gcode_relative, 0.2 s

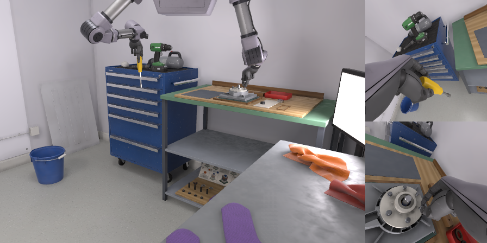R 443 -308 945, 0 7 -100, 90 43 3, 0, tips 15 38 124, 21 56 125, 5 45 65, -12 43 57, -28 39 52. L 321 361 1088, 0 0 -100, -98 -17 0, 20, tips 15 -28 124, 22 -63 125, 5 -62 125, -12 -43 56, -28 -40 50. Base. Camera -1446 -301 1243, 94 20 -29, 21 -98 1

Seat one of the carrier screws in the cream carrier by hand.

T1 G91 G1 X-1.4 Y-1.7 Z0.1
T2 G91 G1 X0.0 Y0.0 Z0.0 A0.0 B0.0 C0.0 S5.5
